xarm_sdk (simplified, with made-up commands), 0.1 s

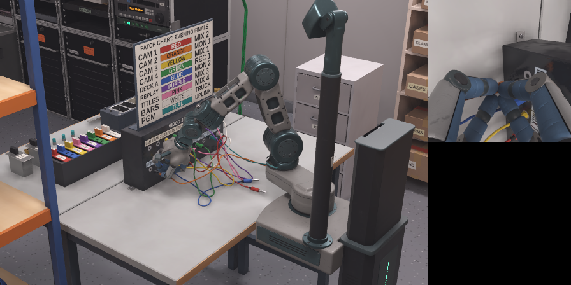R 574 159 942, 55 -2 -84, 57 -73 39, 6, tips 0 -16 155, 11 0 154, 0 9 153, -14 0 155. Base. Camera -863 1605 2016, 58 -69 -43, -77 -64 0
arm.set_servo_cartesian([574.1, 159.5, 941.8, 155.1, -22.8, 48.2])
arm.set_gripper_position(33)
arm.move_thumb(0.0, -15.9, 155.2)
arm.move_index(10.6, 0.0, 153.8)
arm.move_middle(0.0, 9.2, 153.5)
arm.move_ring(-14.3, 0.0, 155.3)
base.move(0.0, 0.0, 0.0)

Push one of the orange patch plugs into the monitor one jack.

arm.set_servo_cartesian([574.1, 159.5, 941.9, 155.0, -22.9, 48.2])
arm.set_gripper_position(0)
arm.move_thumb(0.0, -9.7, 152.9)
arm.move_index(3.2, 0.0, 149.7)
arm.move_middle(0.0, 2.0, 149.7)
arm.move_ring(-3.2, 0.0, 149.2)
base.move(0.2, 0.0, 0.0)
